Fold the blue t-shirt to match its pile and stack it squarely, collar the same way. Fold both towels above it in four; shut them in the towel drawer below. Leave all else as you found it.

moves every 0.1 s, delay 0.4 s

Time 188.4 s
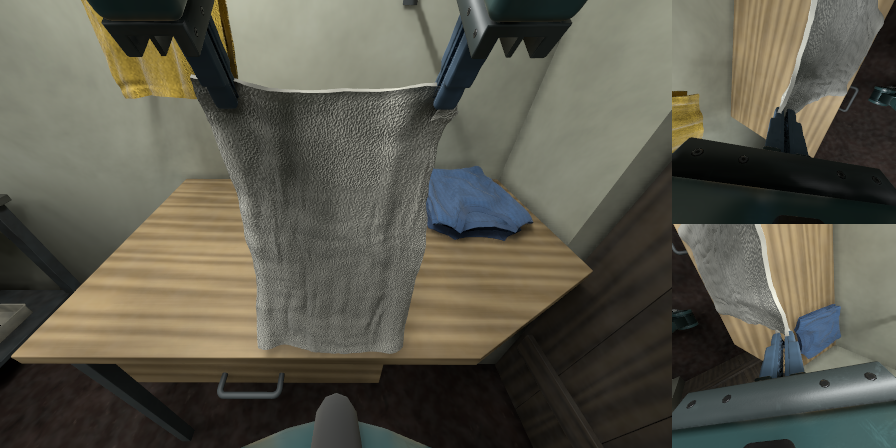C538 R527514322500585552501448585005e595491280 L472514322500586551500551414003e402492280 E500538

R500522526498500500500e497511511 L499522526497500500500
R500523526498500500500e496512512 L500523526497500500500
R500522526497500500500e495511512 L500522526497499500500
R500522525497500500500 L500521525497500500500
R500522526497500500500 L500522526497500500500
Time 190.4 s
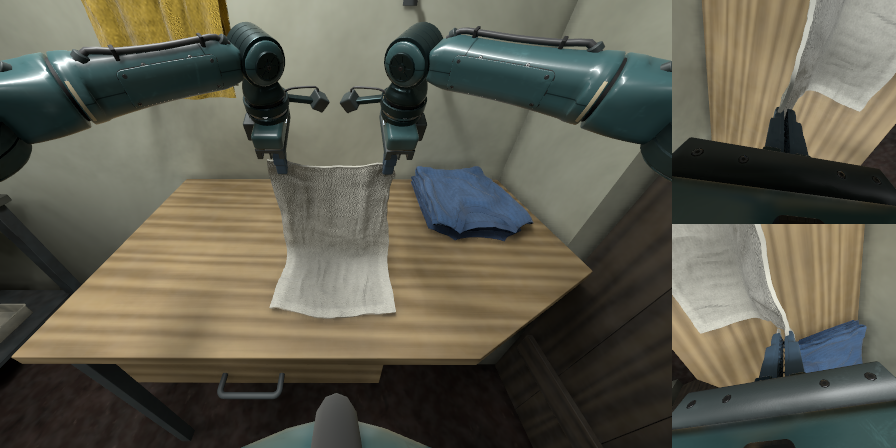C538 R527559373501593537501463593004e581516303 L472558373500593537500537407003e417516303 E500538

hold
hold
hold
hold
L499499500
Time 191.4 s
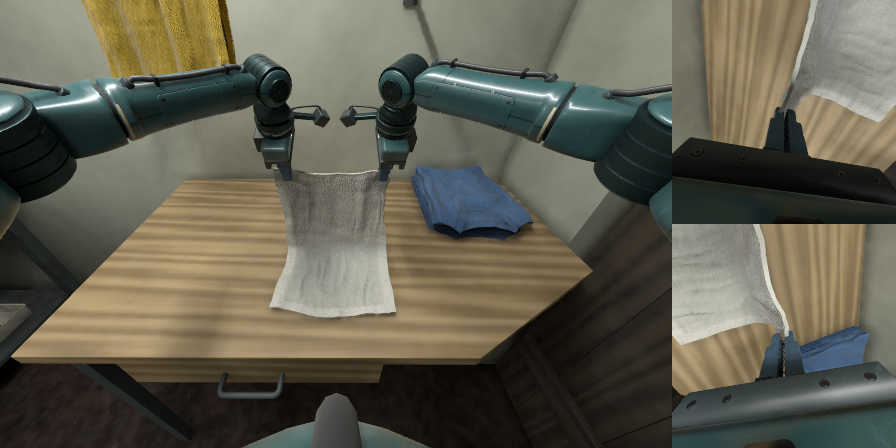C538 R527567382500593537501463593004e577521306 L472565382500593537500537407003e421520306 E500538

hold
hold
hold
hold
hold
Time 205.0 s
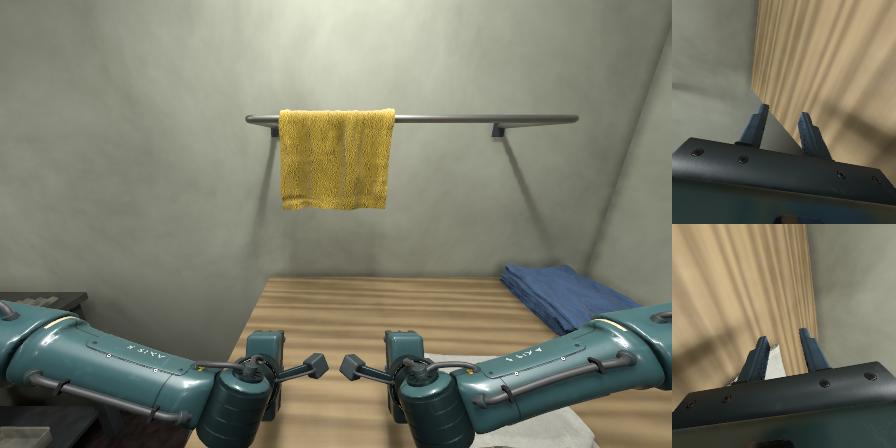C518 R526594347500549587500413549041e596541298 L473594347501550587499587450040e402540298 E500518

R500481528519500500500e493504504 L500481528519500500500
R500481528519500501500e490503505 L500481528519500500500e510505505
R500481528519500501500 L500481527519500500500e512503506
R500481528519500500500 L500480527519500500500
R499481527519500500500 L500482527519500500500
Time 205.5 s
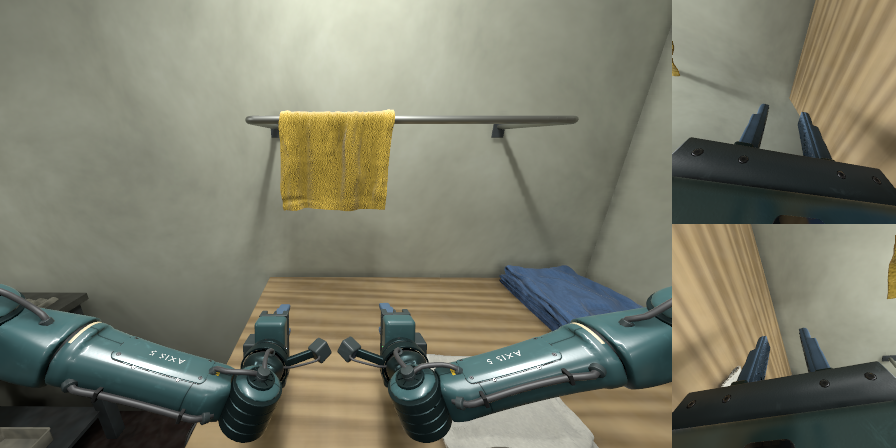C518 R525585362501519598500402519041e593544300 L474585362501519598500598481040e405543300 E500518

R499482525519500500500 L500483526519500500500
R500481521518500500500 L500482521518501500500
R501481516516500500500 L500481515517501500500
R500481513515500500500 L500481513516500500500
R500481513515500500500e486503505 L500481513515500500500e515502505
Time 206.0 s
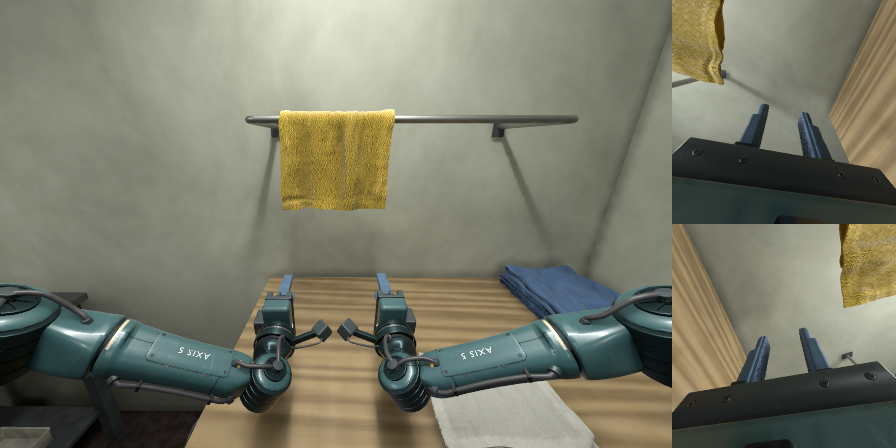C518 R526574377501484599500401484041e587547303 L474575377501484599500599516040e411546303 E500518

R500481514516500500500 L500481513515500500500
R500481513516500500500 L500481513516500500500
R500482512515500501500 L500482513515500500500
R500482512515500501500 L500482512515500500500
R500481513516500500500 L500482512516500500500
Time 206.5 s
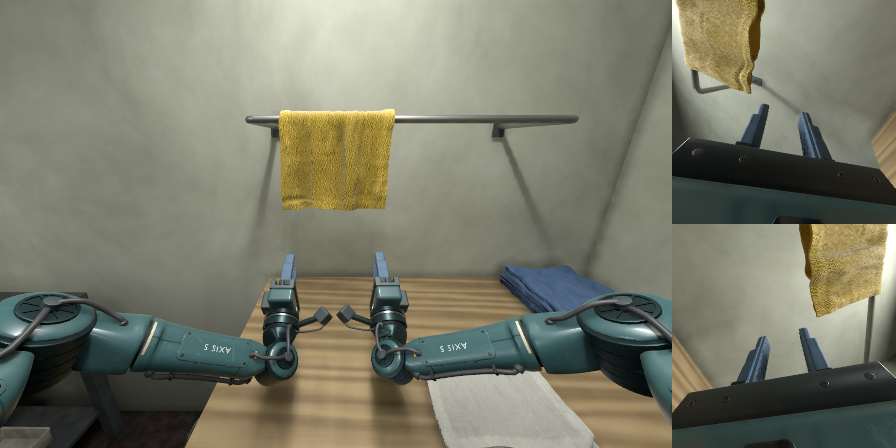C518 R526564386501455589499411455041e581550305 L474565386501455589500589545040e418550306 E500518

R500483512515500500500 L500484511515500500500
R500489507509500500500 L500490507509500500500
hold
hold
hold
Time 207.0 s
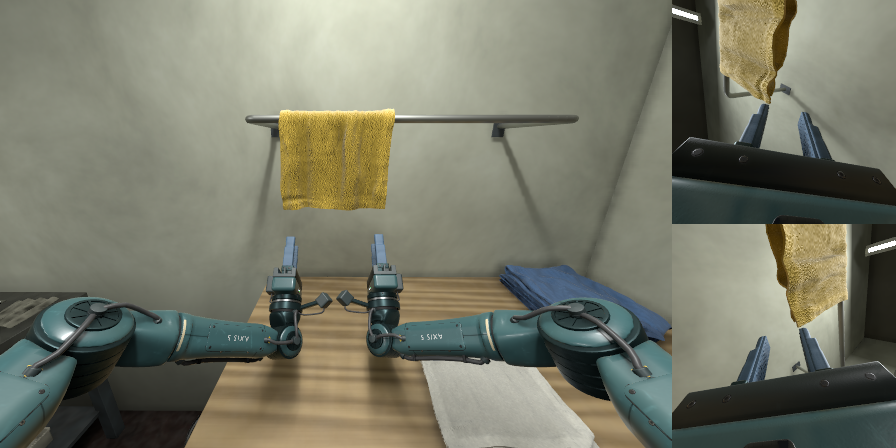C518 R526554393501431573499427431041e571554307 L474554393501431573501573569040e427554308 E500518

hold
hold
L500499500
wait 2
L499500500
hold
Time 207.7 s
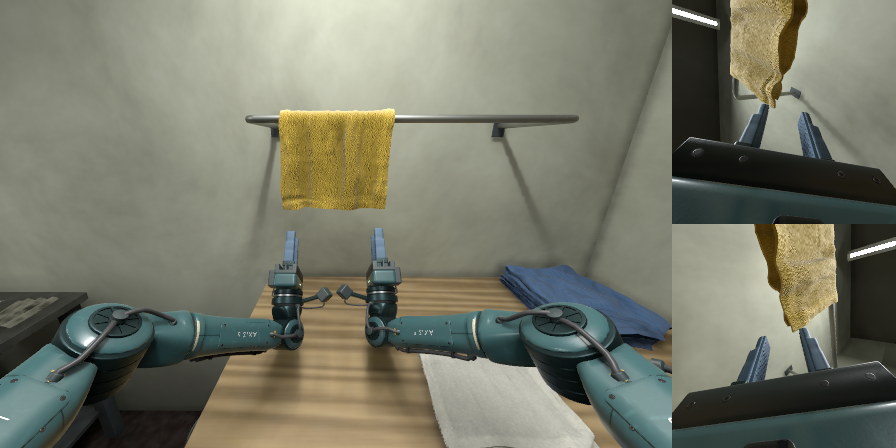C518 R526551394501426567499433426041e568556308 L474552395501426567501567574040e431556308 E500518

hold
R501488505502500500500 L500487503501500500500
R502476511503500500497e494491502 L500474506503499500497
R502469513504500500500e492488502 L500467508504499500500
R501472513503500500500e491490502 L500471508503500500500
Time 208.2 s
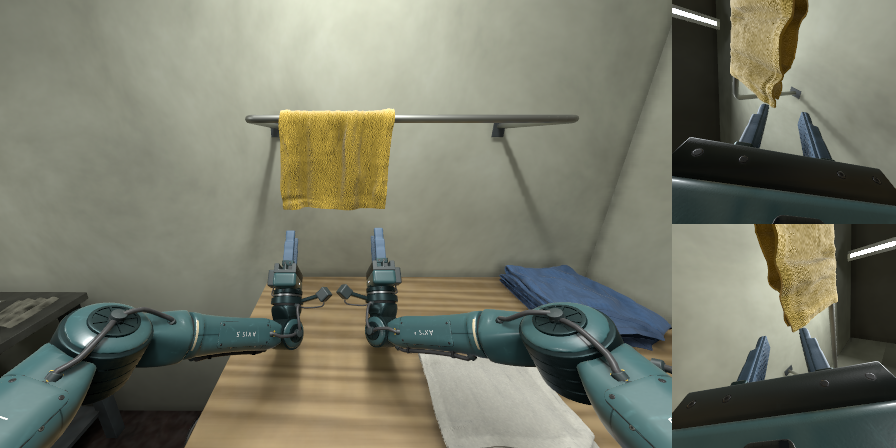C518 R526551394501426567499433426041e568556308 L474552395501426567501567574040e430556308 E500518

R501480514502500500500e490496501 L500478510
R500488514e488500501 L500487512501500500500
R500492514 L501492514
R500493515 L500494515
R500493515 L500493514
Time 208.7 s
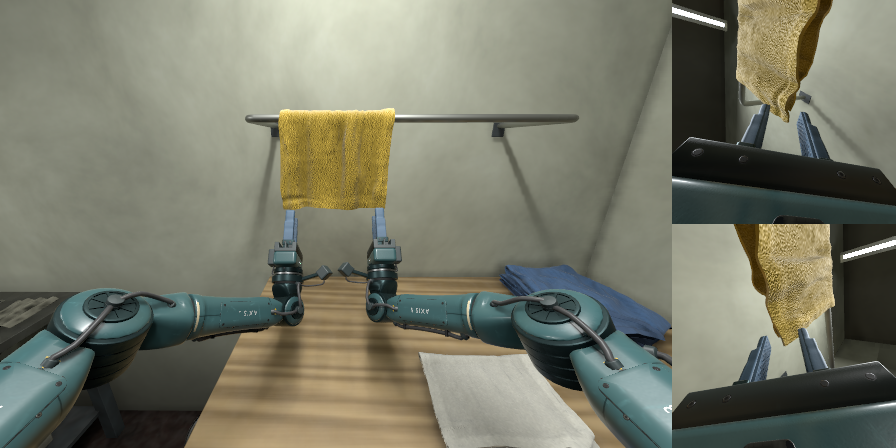C518 R527539400501422563499437422038e565552309 L473538398500423563500563577037e431551309 E500518

R500493513 L500493513
R500496508 L500496508
hold
hold
L500500500
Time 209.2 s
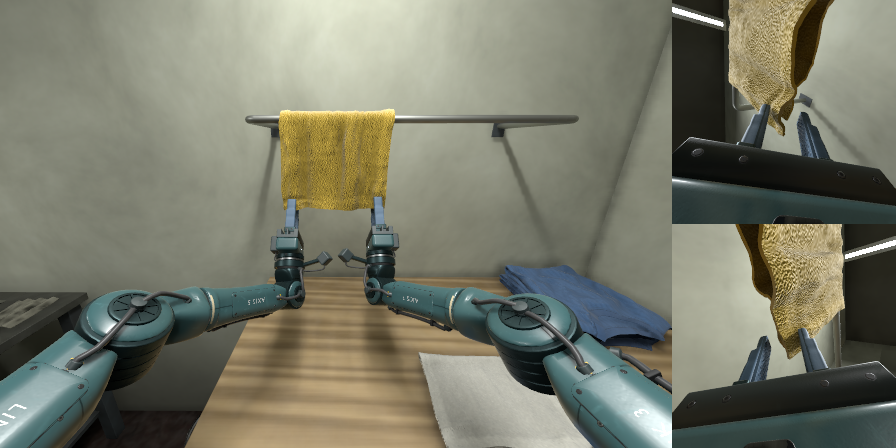C518 R527535408501422562499438422038e557553309 L474534405500422563500563578037e438552309 E500518

R500499500
R500499500500500500492 L500499501500500500492
R500498499 L500499499
R500498498500500500489 L500498498500500500492
R500497497 L500497497
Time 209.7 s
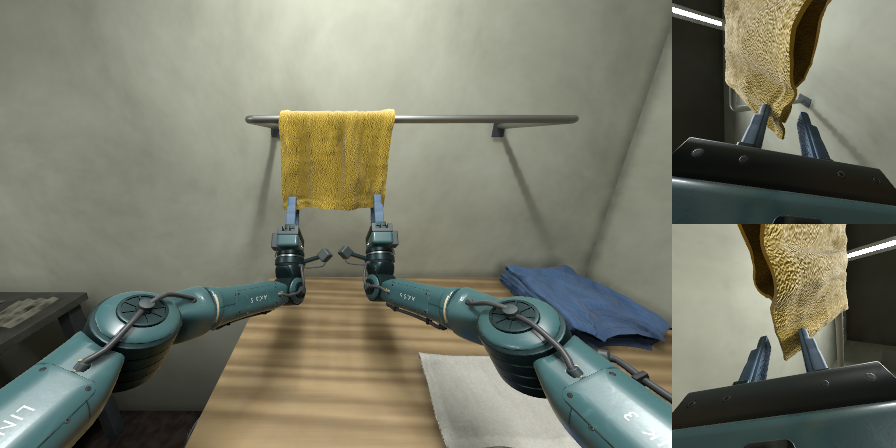C518 R527534409501422563499437422038e555554309 L474533407500422563500563578037e440553309 E500518

R500498497500500500493 L500497497500500500493
R501498497 L500498497
R501498497500500500494 L500498497500500500494
R500497497 L500497497
R500497498500500500497 L500497497500500500497
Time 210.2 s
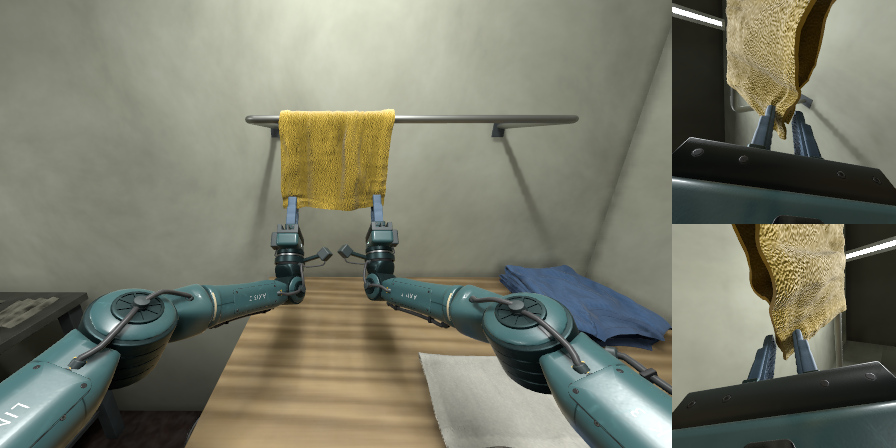C518 R527533408501422563499437422019e556553309 L474532406500422563500563578019e439552309 E500518

R500497498 L500497497
R500498497 L500498498
hold
hold
hold
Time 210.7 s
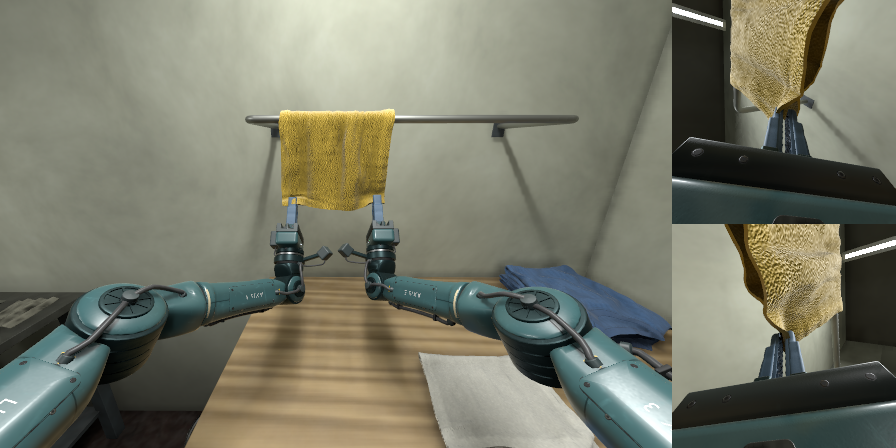C518 R527532407501422563499437422006e559551309 L474531404500422563500563578005e436550309 E500518

R500500500500500500497 L500500500500500500497
L500500499
hold
hold
hold
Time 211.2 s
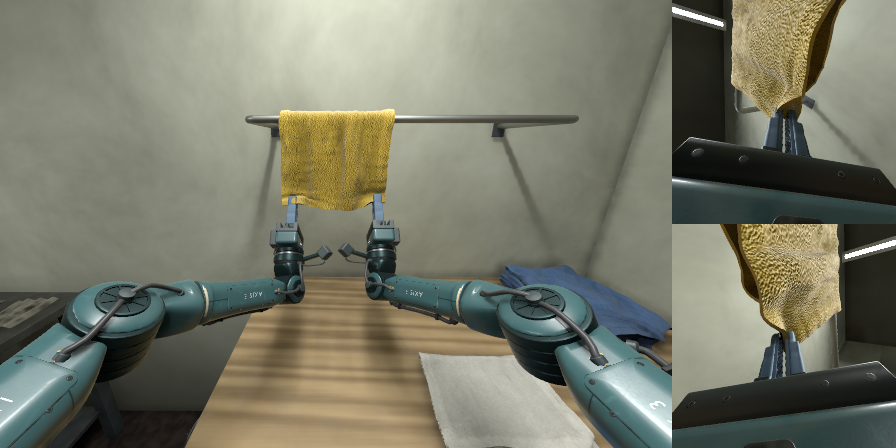C518 R527531406501422563499437422006e560550309 L474531404500422563500563578005e435549309 E500518

hold
R500499499
hold
hold
hold
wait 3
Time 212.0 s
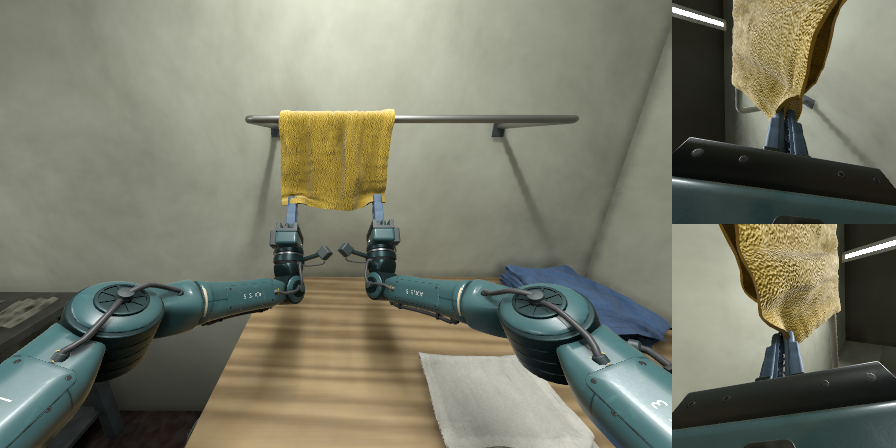C518 R527531406501422563499437422004e560550309 L474531404500422563500563578003e435549309 E500518

hold
R500499490496500500500 L500498491496500500500
R500497479492500500500 L500496483492500500500
R501493472490500500500e539471493 L500493477490500500500e469472493
R500494473490500499500e532474491 L500495478490500500500e473474492
R500496474490500499500e528479490 L500496479490500500500e476479492
R500497476491499500500e524483491 L500497480490500500500e480484492
R500497484494499500500 L500497487
hold
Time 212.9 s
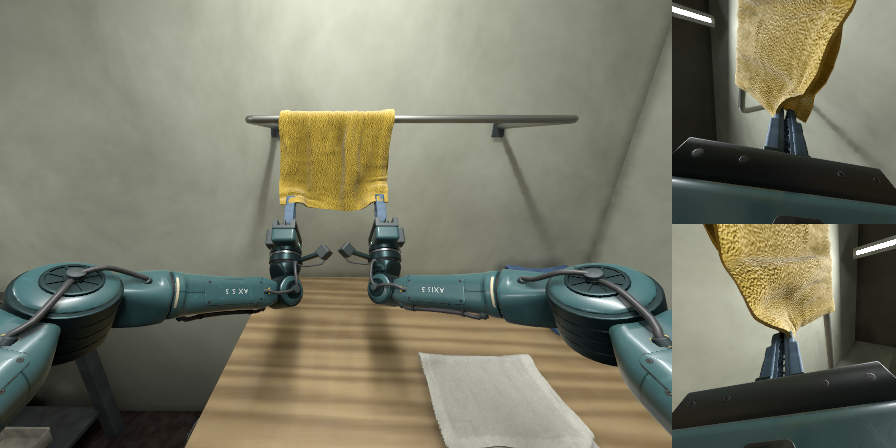C518 R527529398501430571500429430004e572542307 L474529397501430571500571570003e426542308 E500518

hold
L501501501
hold
L500500500499500499500
L500500500
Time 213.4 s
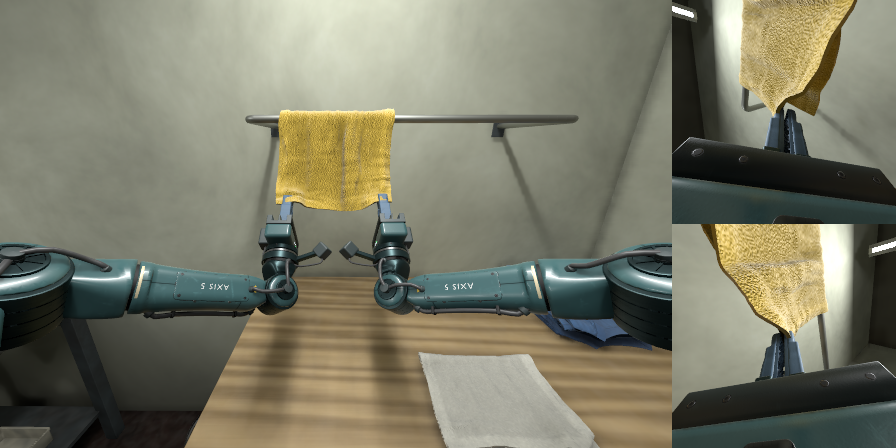C518 R527528389500438579500421438004e582535304 L473528390500438579500579562003e417535304 E500518

R499501499
hold
hold
hold
R500500501499500500510
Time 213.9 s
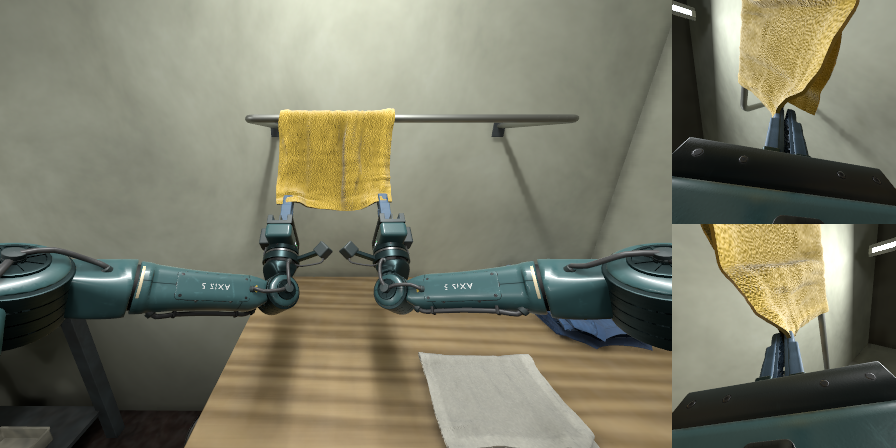C518 R527528389500438578500422438004e581535304 L474528390500439579501579561003e418535305 E500518

R500501502499501500505
R501502502500501500510
R501503502
R501503502
hold
hold
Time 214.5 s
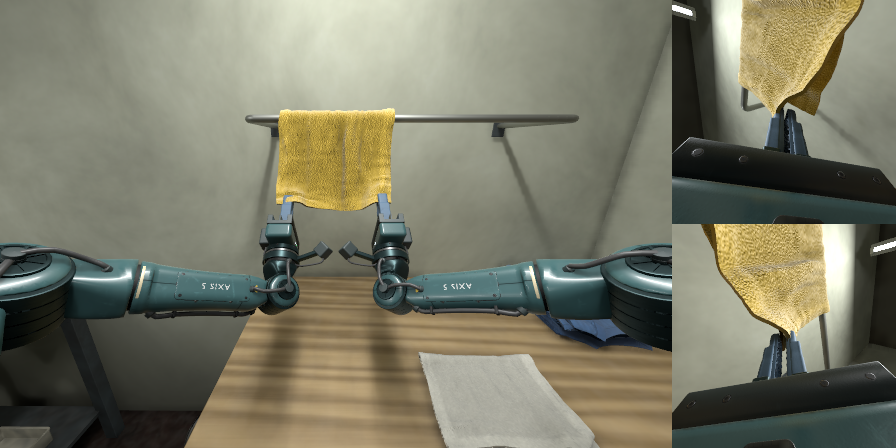C518 R526529390501439579499421439008e581535304 L474528390500438579501579562003e418535305 E500518

hold
hold
hold
hold
hold
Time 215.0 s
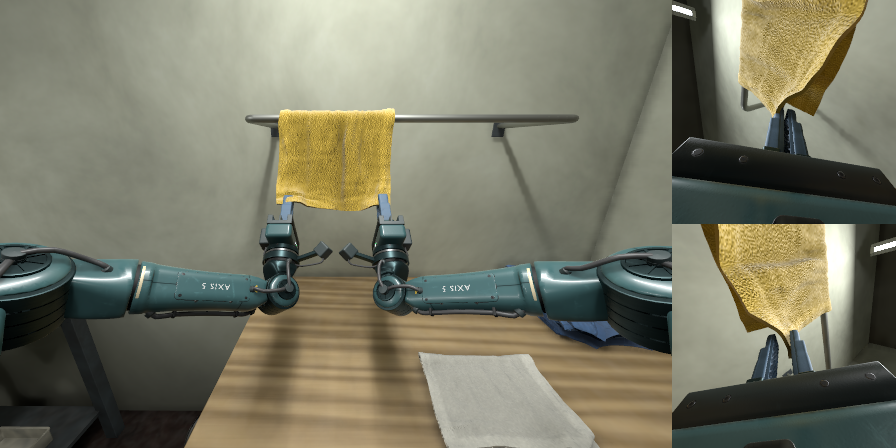C518 R527529390501438579499421438017e581536304 L474528390500438579501579562003e418535305 E500518

hold
hold
hold
hold
hold
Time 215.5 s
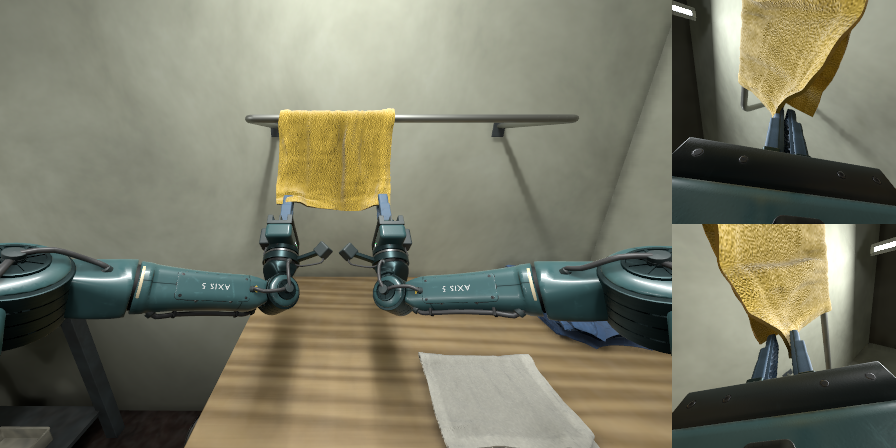C518 R527529390501438579499421438017e581536304 L474528390500438579501579562003e418535305 E500518

hold
hold
hold
hold
hold
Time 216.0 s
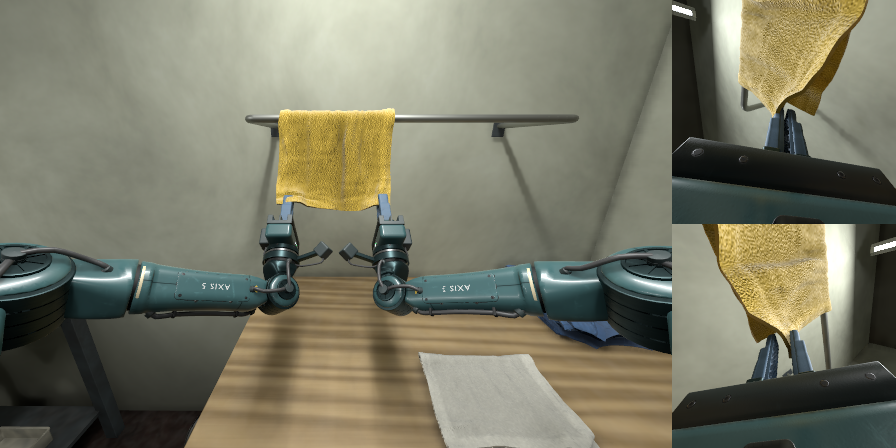C518 R527529390501438579499421438017e581536304 L474528390500438579501579562003e418535305 E500518

hold
hold
hold
hold
hold
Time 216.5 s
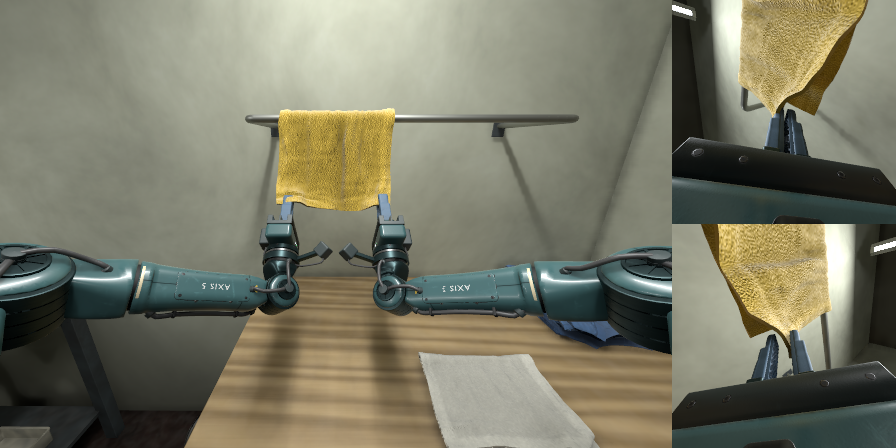C518 R527529390501438579499421438017e581536304 L474528390500438579501579562003e418535305 E500518

hold
hold
hold
hold
hold
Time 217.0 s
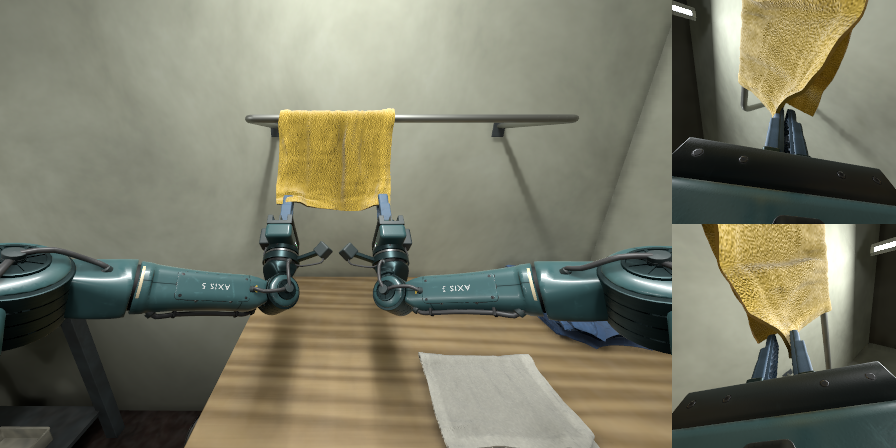C518 R527529390501438579499421438017e581536304 L474528390500438579501579562003e418535305 E500518

R498499503
R497499506499500501494
R498498504
R500498500500500500492
R501497498
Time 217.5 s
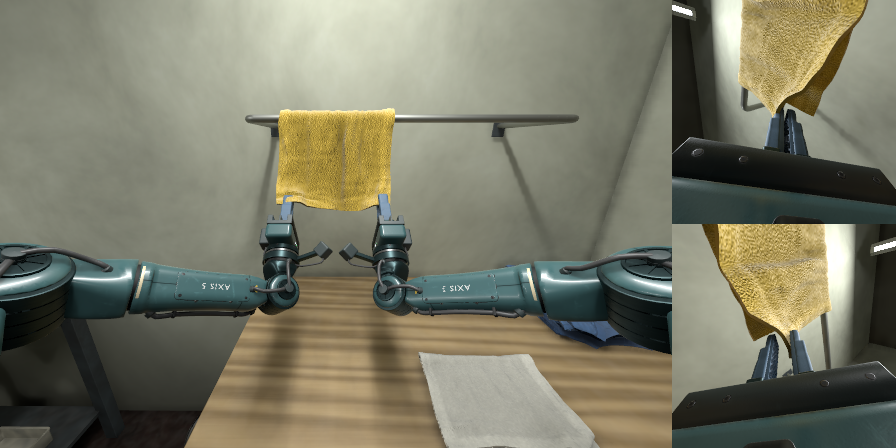C518 R527529390501438579499421438017e581536304 L474528390500438579501579562003e418535305 E500518

R500497498500500500497
hold
R500499499500500500504
hold
R500500500500500500497
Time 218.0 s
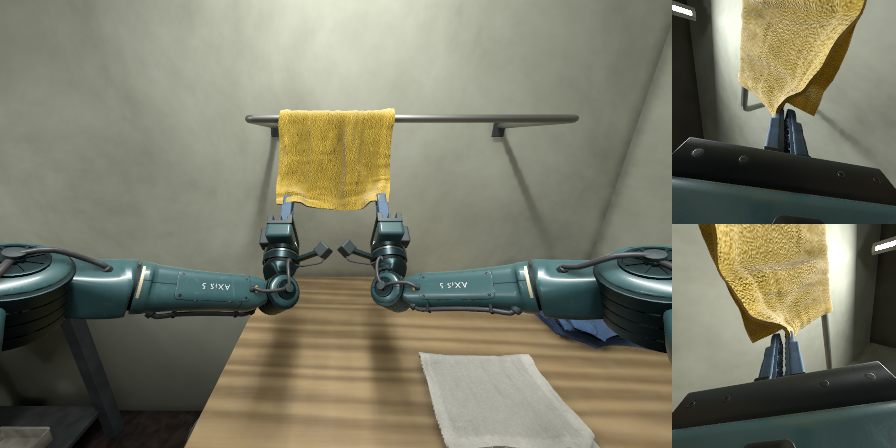C518 R526528391501439579500421439003e580536304 L474528390500438579501579562003e418535305 E500518

hold
hold
hold
hold
hold
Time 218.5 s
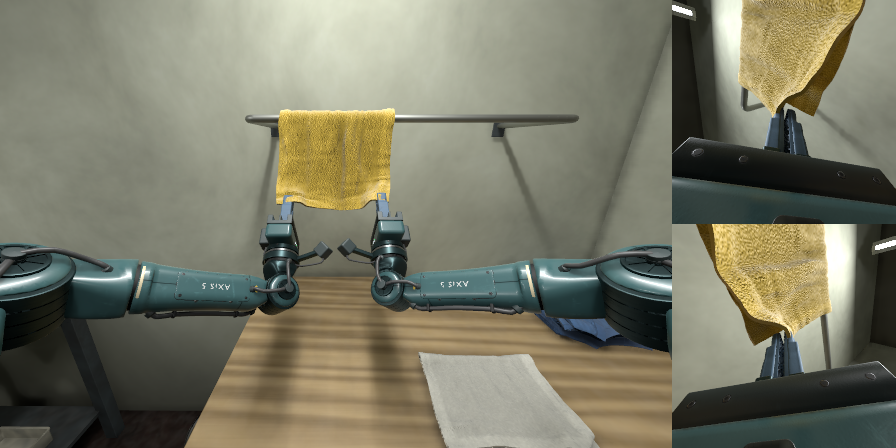C518 R526528391501439579500421439003e580535304 L474528390500438579501579562003e418535305 E500518

R500499499
hold
hold
hold
hold
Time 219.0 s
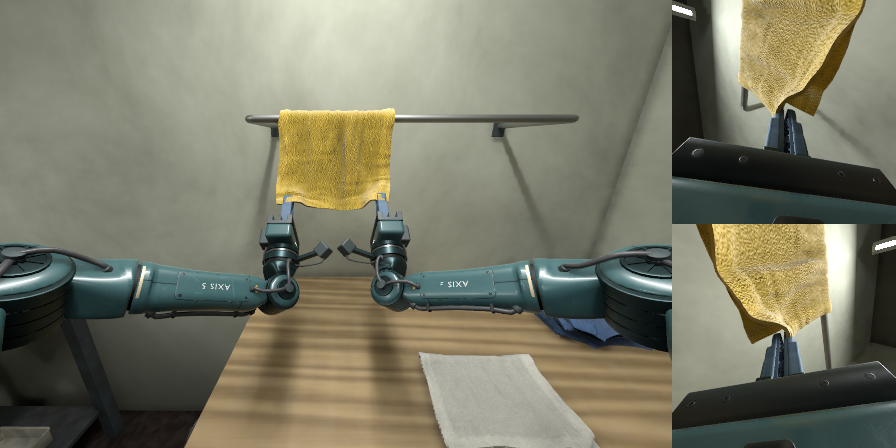C518 R526528391501439579500421439003e580535304 L474528390500438579501579562003e418535305 E500518

hold
hold
hold
hold
hold
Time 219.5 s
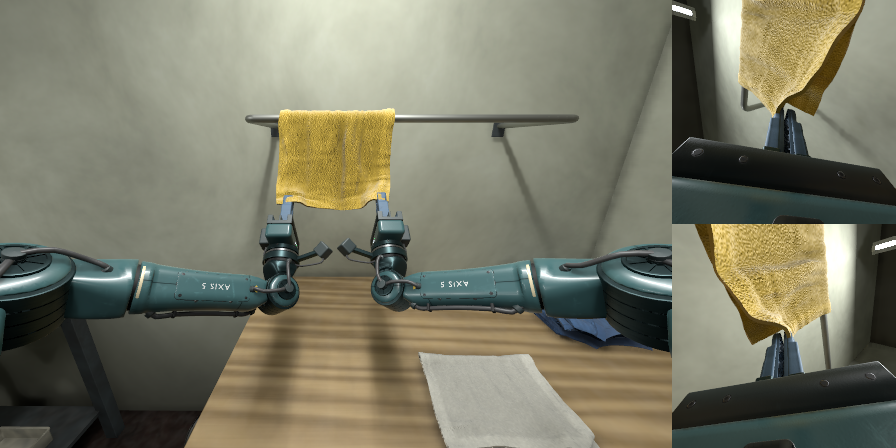C518 R526528391501439579500421439003e581535304 L474528390500438579501579562003e418535305 E500518

R501498493495500499500 L499497494494500500500
R502495485489500499500 L499494487489500500500
R503492480487500500500 L499491481486501500500
R502493480487500500500e518481487 L499492482486501500500
R502494481486500500500e516480487 L499494484486500500500e485480487
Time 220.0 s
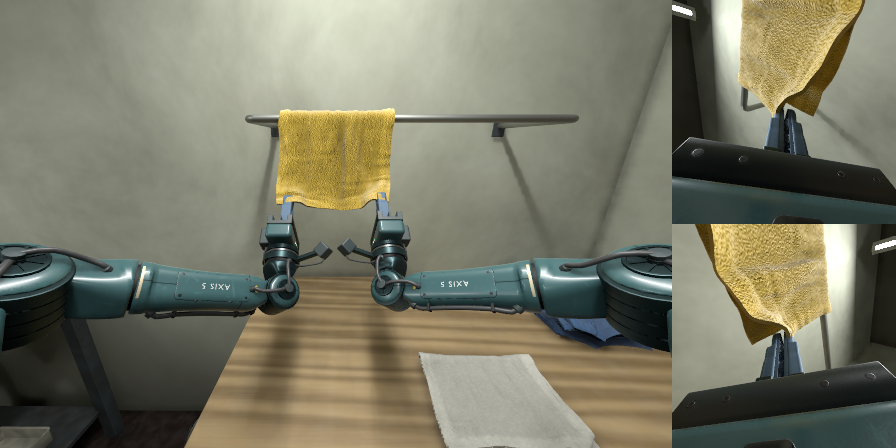C518 R526528391501439580500420439003e581535304 L474528390500439579501579561003e418535304 E500518

R502494481486500499500e515481486 L499493483486500500500
R503493481487500499500 L499493482486500501500
R503494481487500500500 L499493482486500501500
R502492480486500500500 L499492482486500500500
R502490479486500500500 L499490480486500500500
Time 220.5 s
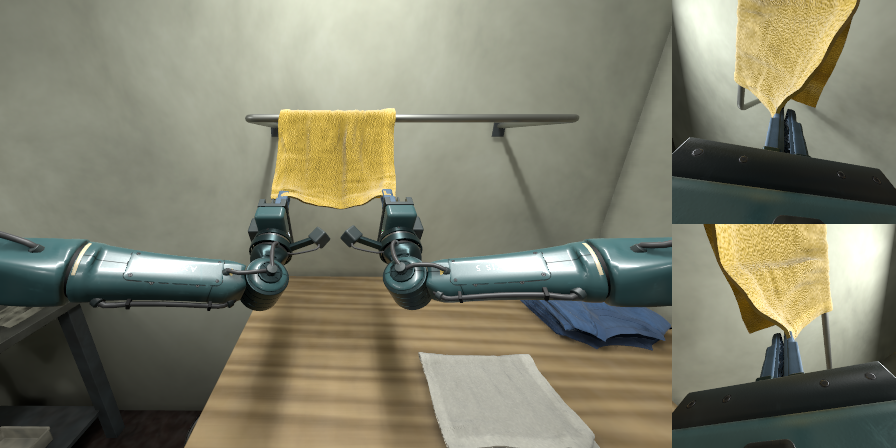C518 R527524380501460592500408460003e590526298 L473524381501460592501592540003e409526299 E500518

R502489478486500500500 L500489478486500500500e493480485
R502490478486500500500 L499490478486500500500e494479484
R503490478486501500500 L499490479486500500500
R503490478486501500500 L499490479486500499500
R502490478486500500500e504482483 L500490478486500499500
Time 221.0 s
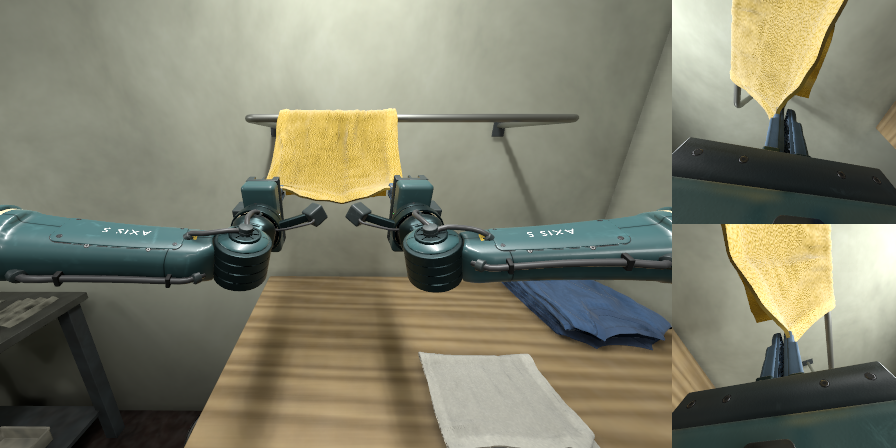C518 R528520370500484599500401484003e597518291 L472520370501484599500599516003e402517292 E500518

R502490478486500500500 L500491477485500500500
R502490478486500500500 L499490477485500500500
R502490478485501500500 L499490478486500500500
R502492477486501500500 L499492478487500500500
R501493477487500499500 L500493477487500500500e501486488
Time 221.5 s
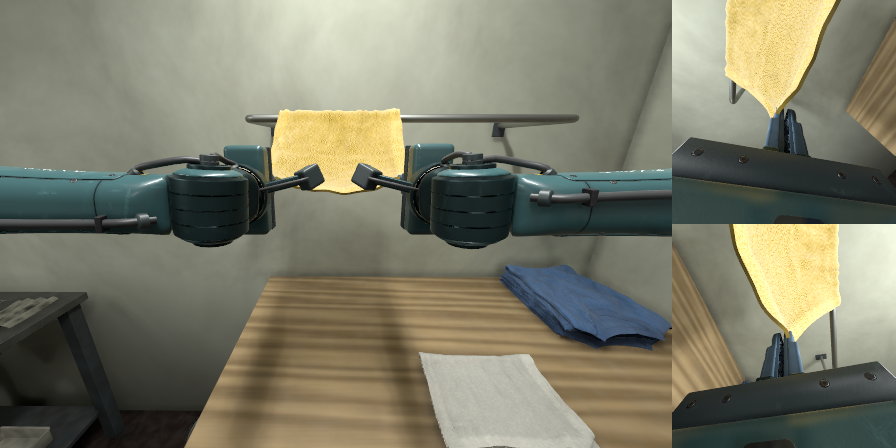C518 R529514358500508600500400508003e600509282 L472515358502509600500600491003e399508283 E500518

R501493477488500500500 L500493477487499500500
R501493477488501500500 L500493477488500500500
R500494477488501500500 L500493477488500500500
R499493477488500500500 L499493477487500500500
R500493477488500500500e496490490 L500492476487500500500
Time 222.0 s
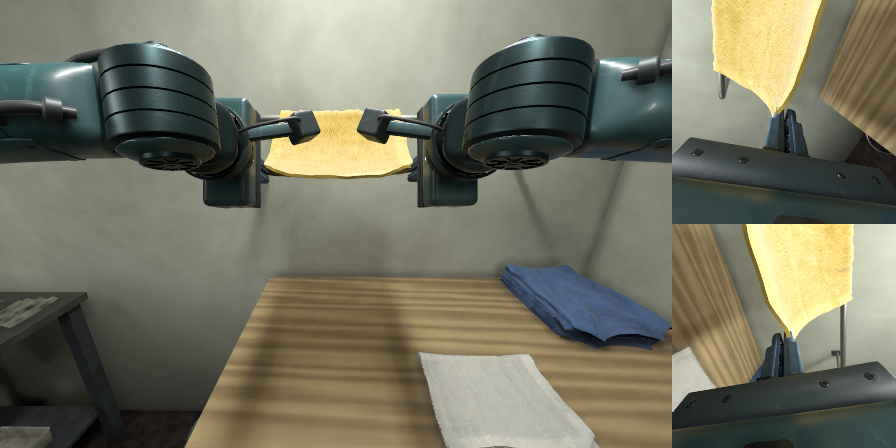C518 R530510346500532595500405532003e601502276 L472510346502533595500595467003e398502277 E500518

R500493477488500500500 L501493476488500500500
R500496478489500500500 L500496478490500500500
R500498481491500500500 L500498482491500500500
R501500483492500500500 L500500483492500500500
R500500483492500500500 L500500483492500500500e502493494
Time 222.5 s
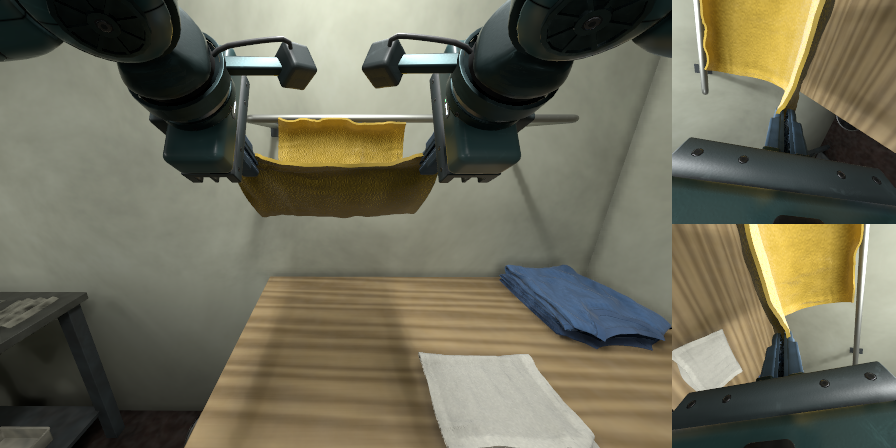C518 R530506333500552586500414552003e600497271 L472506334502553585500585447003e399497273 E500518

R500500483492501499500 L500500482492500500500
R500500484492501499500 L500500483492500500500
R500500490495500500500 L500500490
hold
hold
